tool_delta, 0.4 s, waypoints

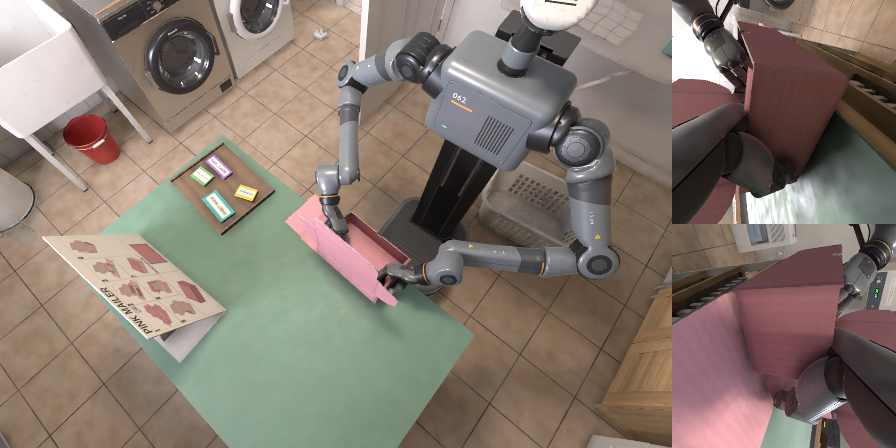R -38 1102 447, -47 71 -52, 74 0 -67, 0, tips 14 38 123, 24 51 125, 6 53 124, -13 52 121. L 143 1092 287, -43 76 -49, 74 -1 -67, 5, tips 19 -40 122, 25 -61 123, 6 -62 123, -14 -62 121. Base. Camera 1124, -1 91 42, 100 1 0

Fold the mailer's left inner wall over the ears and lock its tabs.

R506499506502512501500t505513496i499490496m500497499r500498499 L506500511500493501495t499490497i500503499m500503499r500503499 B500500500
